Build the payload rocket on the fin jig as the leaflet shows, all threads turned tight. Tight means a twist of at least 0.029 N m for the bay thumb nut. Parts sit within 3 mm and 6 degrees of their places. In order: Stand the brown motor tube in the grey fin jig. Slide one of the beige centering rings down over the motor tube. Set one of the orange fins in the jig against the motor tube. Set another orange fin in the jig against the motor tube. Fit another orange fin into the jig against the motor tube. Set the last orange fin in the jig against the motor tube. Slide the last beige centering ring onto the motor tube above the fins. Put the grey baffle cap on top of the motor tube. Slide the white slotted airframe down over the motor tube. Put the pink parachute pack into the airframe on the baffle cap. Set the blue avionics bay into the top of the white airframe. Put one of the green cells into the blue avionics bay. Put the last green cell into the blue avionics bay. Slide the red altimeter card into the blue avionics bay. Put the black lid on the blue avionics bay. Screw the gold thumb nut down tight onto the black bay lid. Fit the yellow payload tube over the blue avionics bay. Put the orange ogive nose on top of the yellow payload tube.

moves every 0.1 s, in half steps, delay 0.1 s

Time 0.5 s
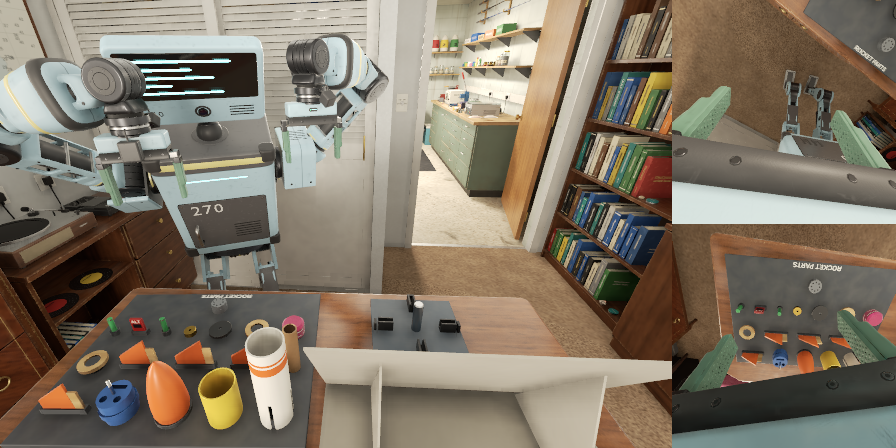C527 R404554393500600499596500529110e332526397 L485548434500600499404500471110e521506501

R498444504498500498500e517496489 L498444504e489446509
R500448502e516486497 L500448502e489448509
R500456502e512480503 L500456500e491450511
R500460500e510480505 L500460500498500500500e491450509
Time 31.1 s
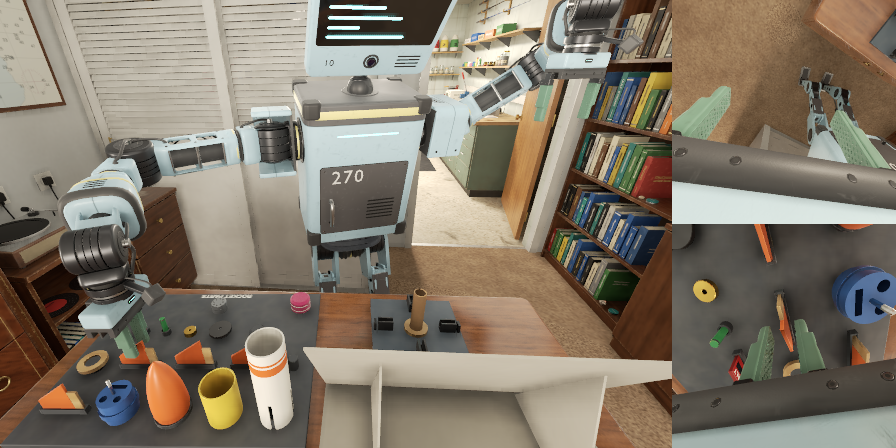C527 R403617352500600499499499400024e381546424 L627530432501600500403501477110e647502501

hold
R500500500
R500500500500500500476
hold
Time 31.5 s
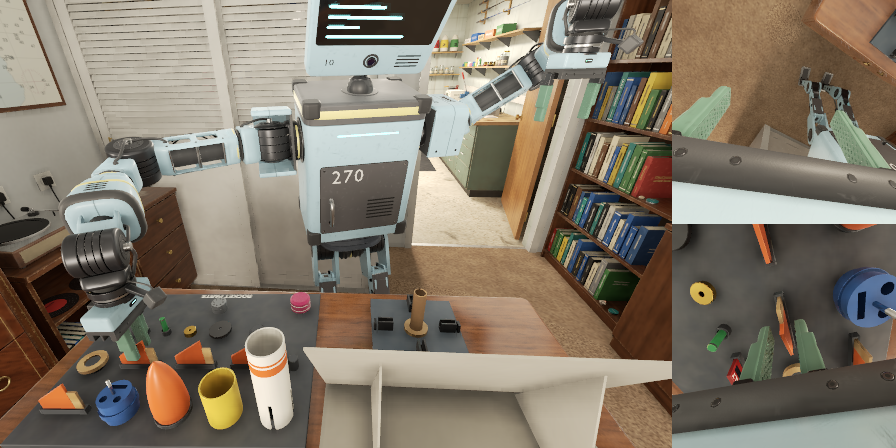C527 R403618352500600499499499400024e381546424 L627530432501600500403501477110e647502501

hold
hold
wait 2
R500496500
R500492500
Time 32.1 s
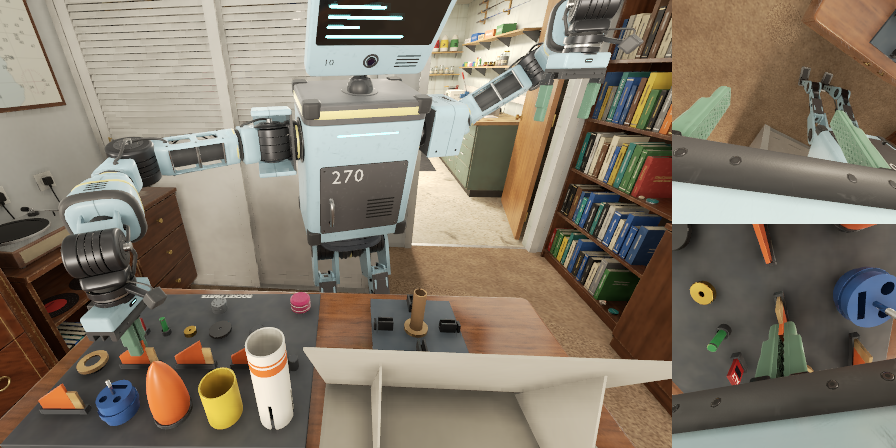C527 R403618352500600499499499400003e381546424 L627530432501600500403501477110e647502501

R500486500
R500482500
R500472500
R504462500
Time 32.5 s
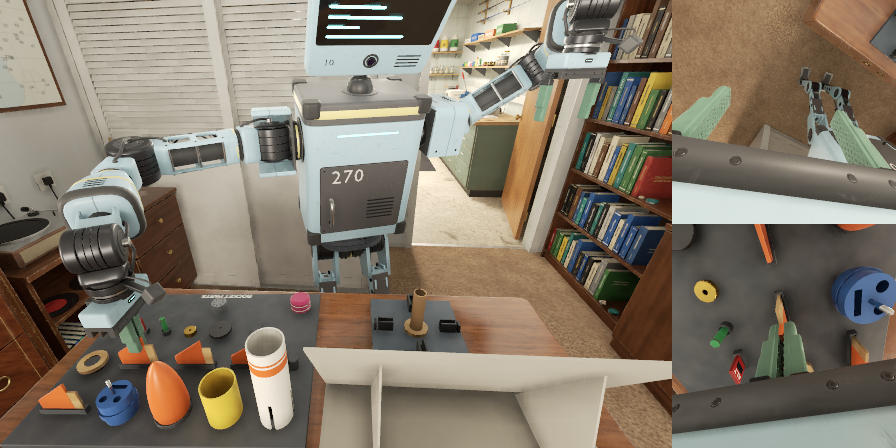C527 R403614352500600499499499400003e380545425 L627530432501600500403501477110e647502501

R516444503
R533428505
R563426511500502500500
R592440514
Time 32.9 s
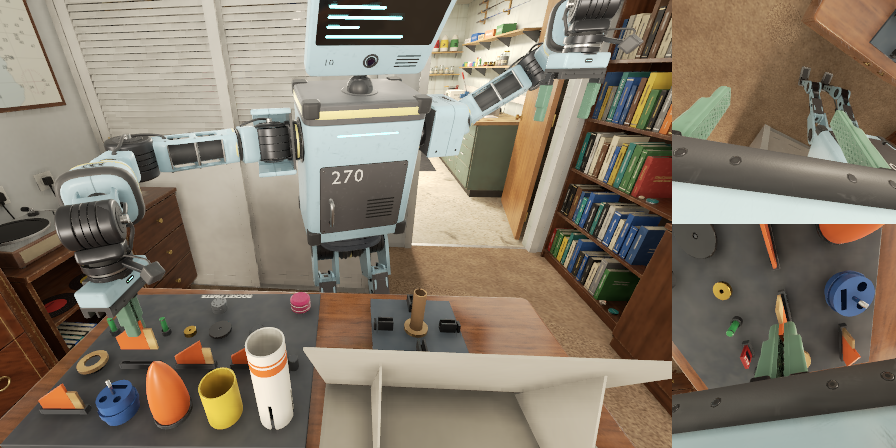C527 R408601353500600499498499400003e381543425 L627530432501600500403501477110e647502501

R608462517
R618480518e527484460
R622494520502502498500e532482455
R622500522
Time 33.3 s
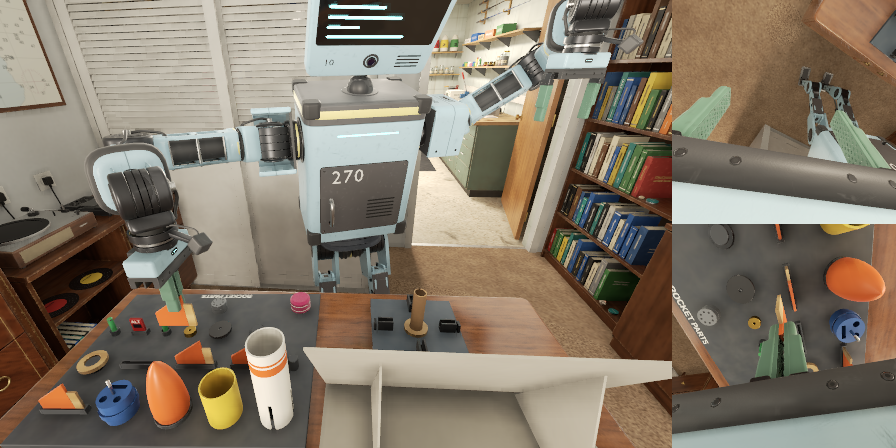C527 R432594357499600499498499400003e386540417 L627530432501600501403501477110e647503501

R622500522
R620504522
R622504520502502500500
R622504520e571488440
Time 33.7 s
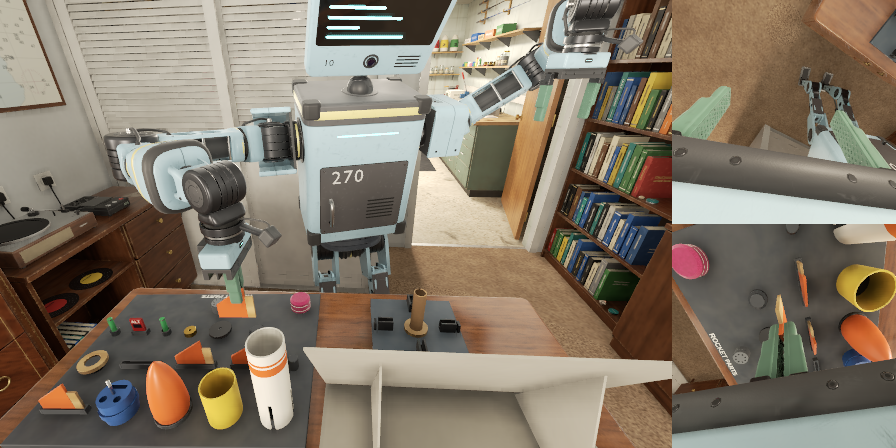C527 R458594361500600499497499400003e397538405 L627530432501600500403501477110e647503501

R622502520e578486443
R620500520e582488447
R622504522500502498500e590494448
R622504522e596496454
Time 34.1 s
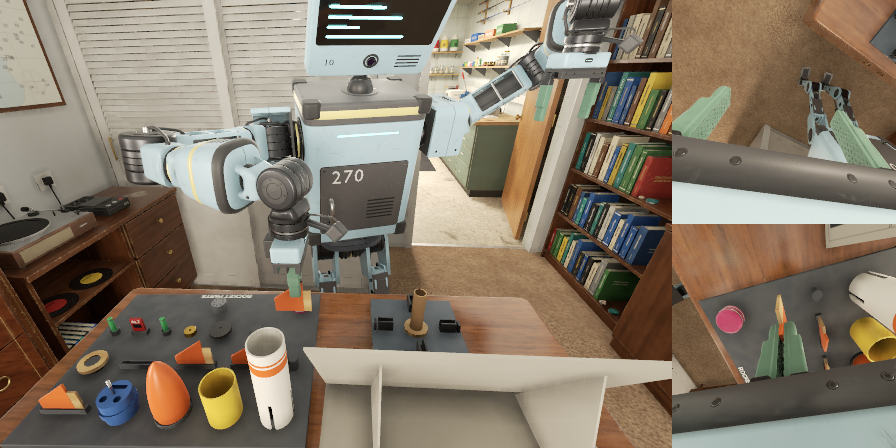C527 R485595366499600500496500400003e416536393 L627530432501600501403501477110e647503501

R620500520e601496461
R622502520e606496467
R618514520
R610522519500502500500
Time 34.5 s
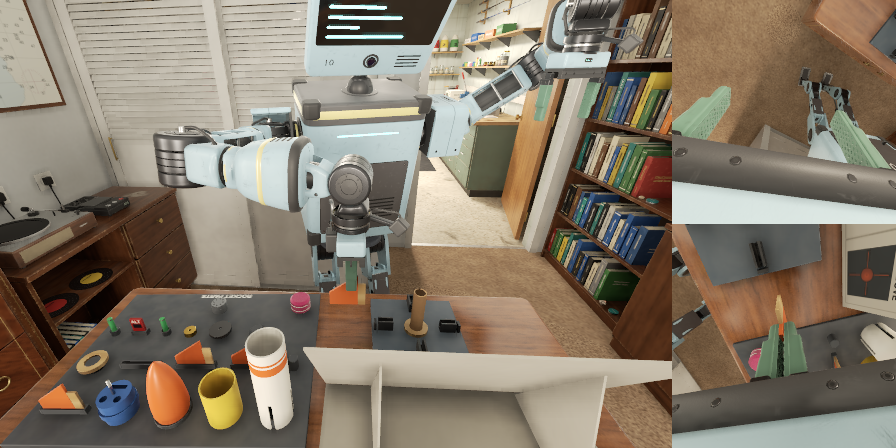C527 R511596370500600500495500400003e438536385 L627530432501600501403501477110e647503501

R586536515
R559550511
R527550506
R508538501
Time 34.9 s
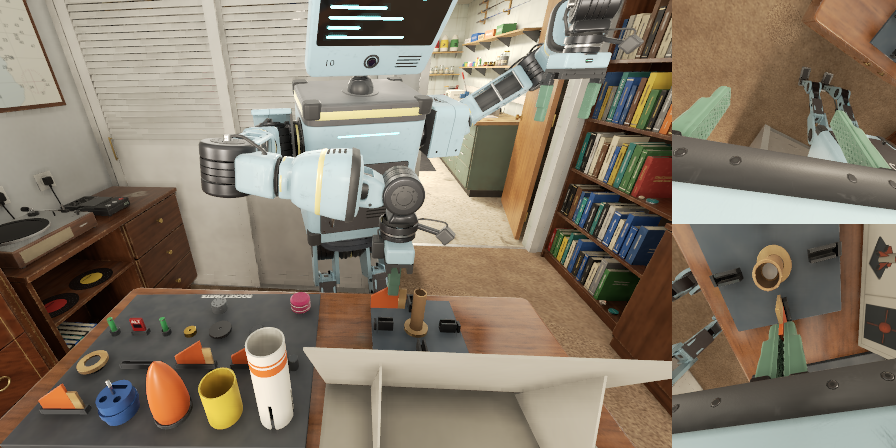C527 R526603373499600500494500400003e451540384 L627530432501600500403501477110e647503501

R500520500
hold
hold
hold
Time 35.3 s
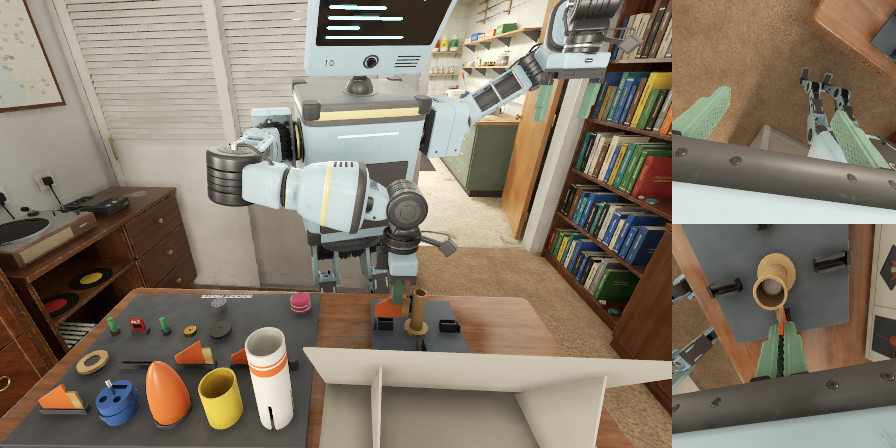C527 R528608373500600500494500400003e452542384 L627530432501600500403501477110e647503501

R504506498
R508512497502502502500
R508514499
R504512500
R500512500
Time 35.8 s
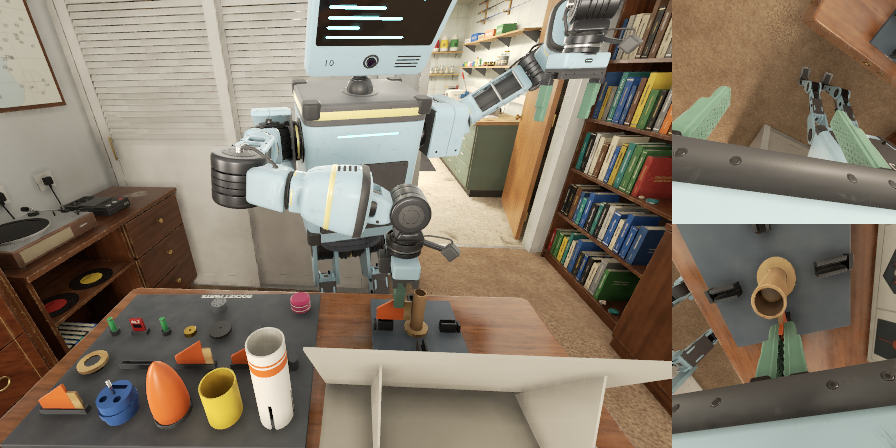C527 R529610373499600501493501400003e454544384 L627530432501600500403501477110e647503501

R498512500
R498512500
R498512500
R498514500
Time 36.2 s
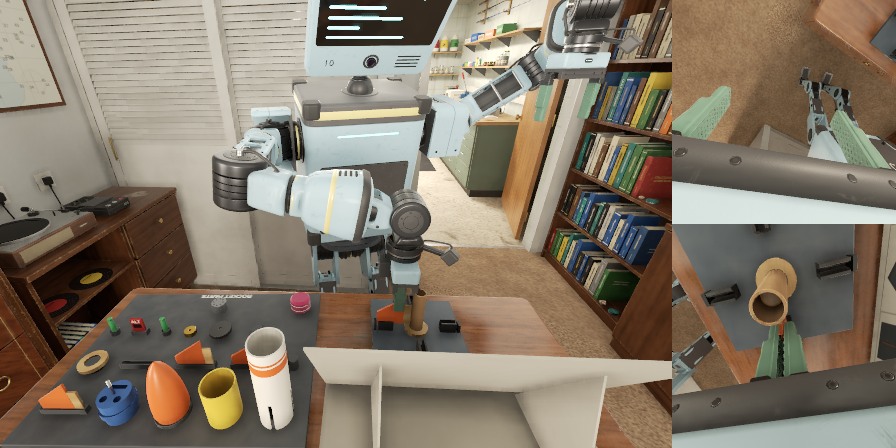C527 R529613373499600501493501400003e454545384 L627530432501600500403501477110e647503501

R498512500
hold
R498504500
hold
